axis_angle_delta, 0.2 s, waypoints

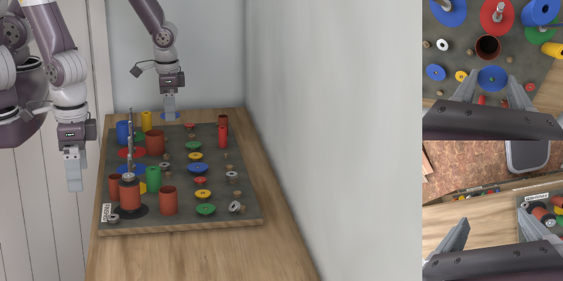R 261 -400 205, 0 0 -100, 0 100 0, 94. L 465 123 131, 1 1 -100, -1 100 1, 56. Base. Camera 428 -1650 798, 8 92 -39, 100 -10 -2

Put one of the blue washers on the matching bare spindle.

right position: 0.0 0.0 0.0; rotation: 0.02 -1.00 -0.02 0.1
left position: -3.8 -4.2 0.3; rotation: -0.53 0.84 0.05 0.7; gripper: 5.0
base: 0.0 0.0 0.0
